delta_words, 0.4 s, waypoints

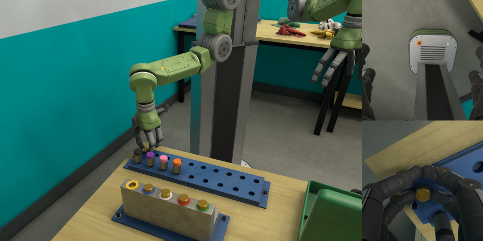R -113 559 760, 1 100 1, 68 0 -73, 0, tips 18 -7 146, 18 6 146, -18 17 146, -18 -17 146. L 476 312 773, 0 100 0, -92 0 -39, 126, tips 18 74 147, 18 -74 147, -18 -74 147, -18 74 147. Base. Camera 595, 0 51 86, 100 1 0

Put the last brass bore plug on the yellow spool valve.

R up 51 near 9t500502499i500497499m500495498r500506498 L right 0 tipaway 0 B500500500
